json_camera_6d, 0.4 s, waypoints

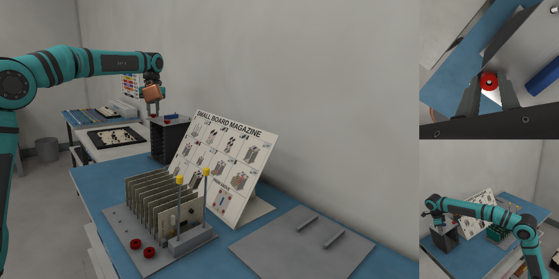R -259 -118 1085, -4 95 32, 99 1 10, 26. Base. Camera 463, 4 -95 -32
{"arm": {"position": [-0.259, -0.118, 1.085], "rotation": [-0.093, -0.324, 0.942, 0.995, 0.006, 0.100], "gripper": 0.026}, "base": [0.000, 0.000, 0.000]}

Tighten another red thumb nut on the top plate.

{"arm": {"position": [-0.258, -0.118, 1.085], "rotation": [0.244, -0.301, 0.922, 0.969, 0.113, -0.219], "gripper": 0.041}, "base": [0.000, 0.000, 0.000]}
